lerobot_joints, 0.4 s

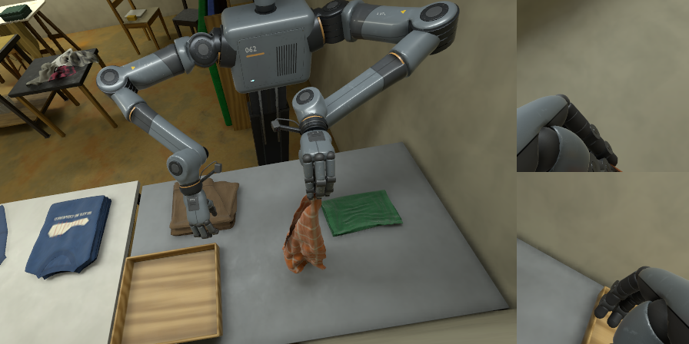R joints 33 87 -57 123 42 -46 74, 551 -290 295, -1 12 -99, 99 -11 -3, 44, tips 17 17 124, 26 77 125, 6 78 124, -15 77 121. L joints 95 56 -99 118 0 -69 113, 638 -9 542, 73 -10 -67, -66 11 -74, 0, tips 15 -42 124, 24 -51 125, 6 -52 125, -13 -48 121. Torso joints 853. Base. Camera 873 -119 999, -57 0 -82, 16 98 -10
{"right_j1.pos": 33.5, "right_j2.pos": 86.9, "right_j3.pos": -57.1, "right_j4.pos": 122.6, "right_j5.pos": 42.0, "right_j6.pos": -46.3, "right_j7.pos": 73.9, "right_grip.pos": 46, "right_thumb_x.pos": 16.9, "right_thumb_y.pos": 16.6, "right_thumb_z.pos": 123.9, "right_index_x.pos": 26.3, "right_index_y.pos": 77.0, "right_index_z.pos": 125.1, "right_middle_x.pos": 5.6, "right_middle_y.pos": 77.5, "right_middle_z.pos": 124.4, "right_ring_x.pos": -15.3, "right_ring_y.pos": 77.2, "right_ring_z.pos": 120.8, "left_j1.pos": 94.5, "left_j2.pos": 55.8, "left_j3.pos": -99.2, "left_j4.pos": 118.0, "left_j5.pos": 0.2, "left_j6.pos": -69.5, "left_j7.pos": 112.9, "left_grip.pos": 0, "left_thumb_x.pos": 14.9, "left_thumb_y.pos": -42.0, "left_thumb_z.pos": 123.8, "left_index_x.pos": 23.8, "left_index_y.pos": -50.9, "left_index_z.pos": 125.1, "left_middle_x.pos": 5.6, "left_middle_y.pos": -52.1, "left_middle_z.pos": 124.8, "left_ring_x.pos": -12.6, "left_ring_y.pos": -47.5, "left_ring_z.pos": 121.4, "t1.pos": 852.9, "forward.pos": 0.0, "left.pos": 0.0, "turn_left.pos": 0.0}

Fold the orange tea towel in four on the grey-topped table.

{"right_j1.pos": 31.0, "right_j2.pos": 86.8, "right_j3.pos": -55.5, "right_j4.pos": 121.9, "right_j5.pos": 43.4, "right_j6.pos": -41.3, "right_j7.pos": 78.3, "right_grip.pos": 46, "right_thumb_x.pos": 17.0, "right_thumb_y.pos": 16.3, "right_thumb_z.pos": 123.9, "right_index_x.pos": 26.8, "right_index_y.pos": 77.0, "right_index_z.pos": 125.1, "right_middle_x.pos": 5.6, "right_middle_y.pos": 77.9, "right_middle_z.pos": 125.1, "right_ring_x.pos": -14.9, "right_ring_y.pos": 77.3, "right_ring_z.pos": 120.7, "left_j1.pos": 93.5, "left_j2.pos": 61.8, "left_j3.pos": -98.3, "left_j4.pos": 118.2, "left_j5.pos": -2.3, "left_j6.pos": -54.8, "left_j7.pos": 111.6, "left_grip.pos": 0, "left_thumb_x.pos": 22.2, "left_thumb_y.pos": -78.3, "left_thumb_z.pos": 104.2, "left_index_x.pos": 21.9, "left_index_y.pos": -28.8, "left_index_z.pos": 114.3, "left_middle_x.pos": 5.6, "left_middle_y.pos": -40.3, "left_middle_z.pos": 118.3, "left_ring_x.pos": -12.1, "left_ring_y.pos": -47.5, "left_ring_z.pos": 121.3, "t1.pos": 852.8, "forward.pos": 0.0, "left.pos": 0.0, "turn_left.pos": 0.0}
